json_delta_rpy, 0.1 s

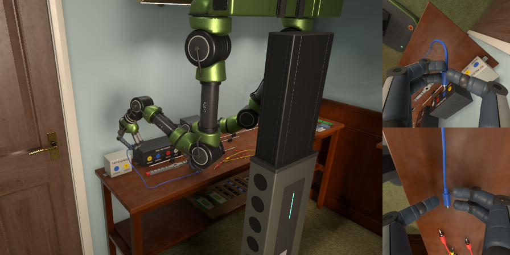R 412 -12 14, -4 -1 -100, 100 5 -4, 20, tips 0 -19 129, 12 18 131, -12 18 131. L 448 354 230, 5 -2 -100, 84 53 3, 1, tips 0 8 126, 12 -9 130, -12 -12 131. Base. Camera -688 863 820, 74 -56 -37, -59 -80 2

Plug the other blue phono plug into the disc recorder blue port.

{"right": {"position": {"x": 0.1, "y": 0.1, "z": -2.0}}, "left": {"grip": 0.00}}
